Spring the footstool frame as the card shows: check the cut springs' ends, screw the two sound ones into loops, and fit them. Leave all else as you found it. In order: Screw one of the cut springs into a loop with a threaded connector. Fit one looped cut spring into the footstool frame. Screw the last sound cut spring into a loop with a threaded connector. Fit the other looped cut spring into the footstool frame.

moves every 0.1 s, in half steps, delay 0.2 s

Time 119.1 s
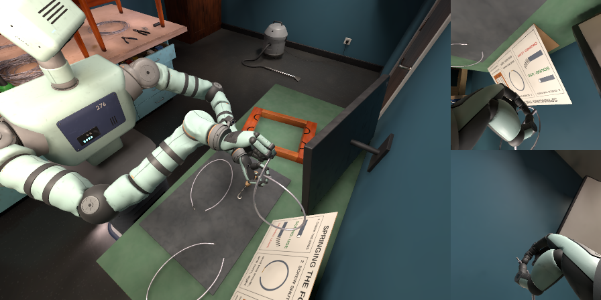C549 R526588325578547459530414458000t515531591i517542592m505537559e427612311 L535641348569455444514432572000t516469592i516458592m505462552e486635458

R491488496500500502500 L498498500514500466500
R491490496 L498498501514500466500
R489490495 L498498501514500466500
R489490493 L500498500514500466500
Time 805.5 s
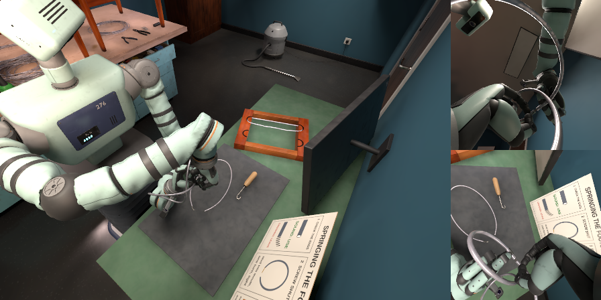C549 R479628334436577501575563478000t515531592i516542592m506538552e424590304 L481628342593467482522587456000t515469590i517458592m506462552e446669414

hold
R497498503
R497498503
Rt501516490i503486489m500500501
Rt501515491i503487490 Lt504486490i501509495m500500501
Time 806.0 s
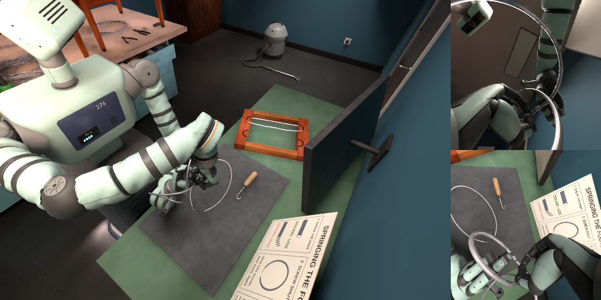C549 R479628334436577501575563478000t515531592i516542592m506538552e424590304 L481628342593467482522587456000t515469590i517458592m506462552e446669414

Lt503487491i500508496
Lt503485489i501510494
Lt504483487i502512492
R497498503 Lt504481485i502514490
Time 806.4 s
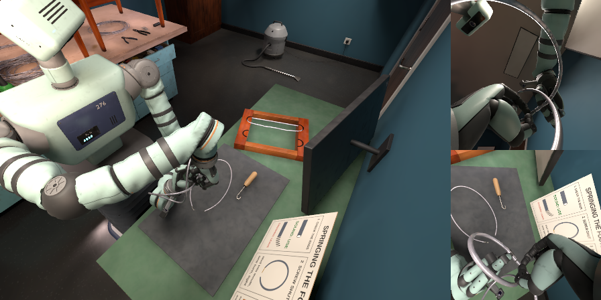C549 R479628334436577501575563478000t515531592i516542592m506538552e425590304 L481629342593467482522587456000t515469590i516458592m506462552e446669414

Lt505479483i503516488
Lt505477481i504518487
Rt501517489i503485488 Lt505476480i504518486
Rt502519487i504483486
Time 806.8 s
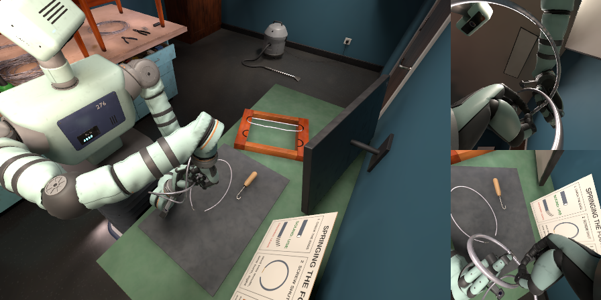C549 R479628335436577501575563478000t515531592i516542592m506538552e425590304 L481629342593467482522587456000t515469590i516458592m506462553e446669414

Rt503522484i505481483 Lt505476479
Rt503524481i505479480 L500498500498498491500
Rt504526479i506478478 L500498500496496483500
L500498500495494478500
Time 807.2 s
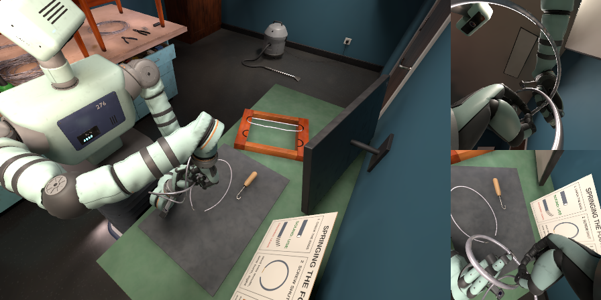C549 R479628335436577501575563478000t515531592i516542592m506538552e425590305 L481629342593467482522587456000t515468591i516458592m506462553e446669414

L498498500495494478500
R498496501 L498498500495494478500e513488481
L498496500495494478500
L500496500495494480500
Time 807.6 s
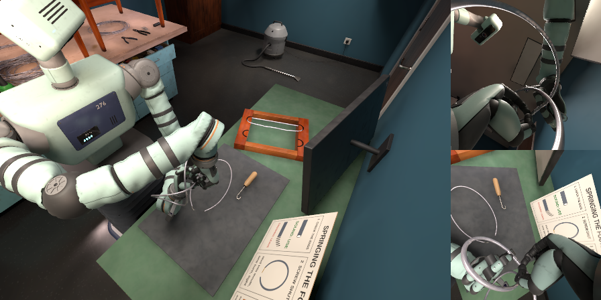C549 R479628335436577501575563478000t515531592i516542592m506538552e425590305 L481628342587453486537581455000t514468591i516458592m506462553e447667412

L500498500495494480500
L498498500495494478500
L498498500497492479500
L498498500496492481500
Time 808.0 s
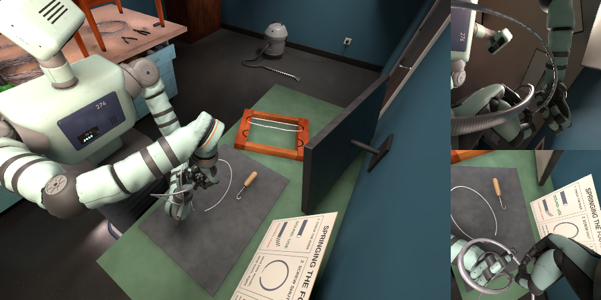C549 R479628335436577501575563478000t515531592i516542592m506538552e425590305 L481628342579439493552573454000t514468591i516458592m506462553e449665408

L500496500495494480500
L500496500495494478500
L498498501495494478500e516480477
L498498501495494480500
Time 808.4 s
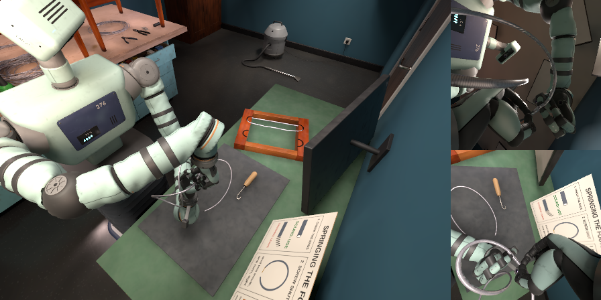C549 R479628335436577501575563478000t515531592i516542592m506538552e425590305 L481628342567425499567560456000t514468591i516458592m506462553e450662402

L500496502495494480500e512478474
L500494502495494480500
L500492502496494483500e466490461
L498496500e457498467
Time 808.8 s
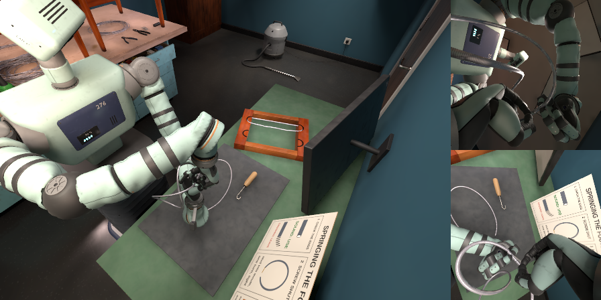C549 R479628335436577501575563478000t515531592i516542592m506538552e425590305 L480628342555417504576548457000t514468591i516458592m506462553e453659399

L496498501500500498500e481498485
hold
hold
hold
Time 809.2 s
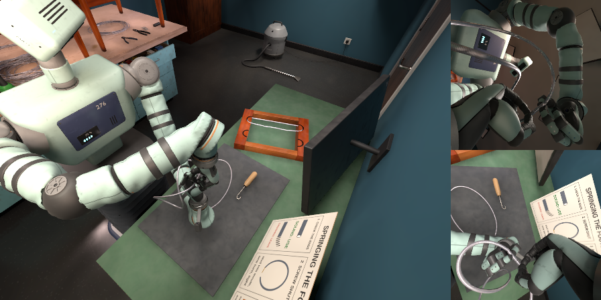C549 R479628335436577501575563478000t515531592i516542592m506538552e425590305 L480628342548413507581542459000t514468591i516458592m506462553e447658393

Lt506479481i504515489
L497496503t505480482i503514490
Lt506478480i504516488
Lt506477478i505518486
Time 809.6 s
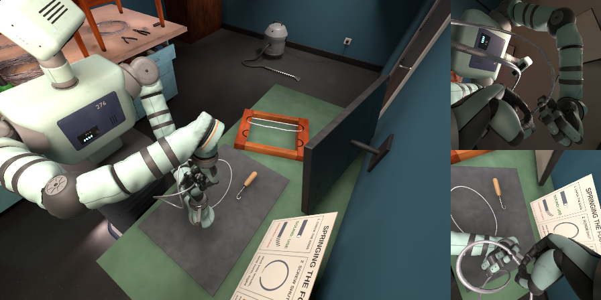C549 R479628335436577501575563478000t515531592i516542592m506538552e425590305 L480628342549413507581542459000t515468591i516458592m506462553e447658394

hold
hold
L497496505e511500507
hold
L499496506
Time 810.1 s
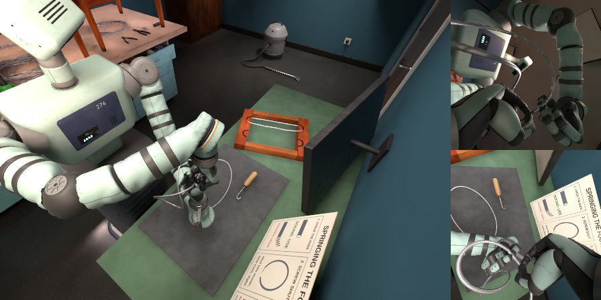C549 R479628335436577501575563478000t515531592i516542592m506538552e425590305 L480628342549413507581542459000t515468591i516458592m506462553e447658394

hold
hold
R497490497501494494500 L496488501502494492500e516496504
R495482497503488488500 L494482499505488487500e529492509
